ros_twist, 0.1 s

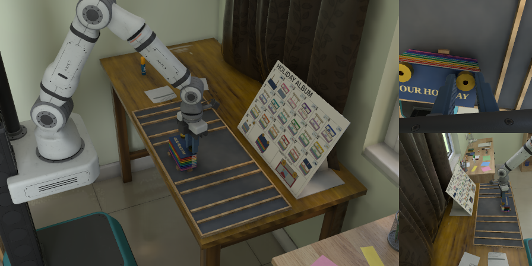R 464 -213 89, 0 0 -100, 21 -98 0, 23. Camera -32 -1389 1112, 32 73 -60, 92 -40 1

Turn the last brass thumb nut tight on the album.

twist: {linear: {x: 0.000, y: 0.000, z: 0.000}, angular: {x: 0.00, y: 0.00, z: -0.98}}
gripper: {position: 0.000}
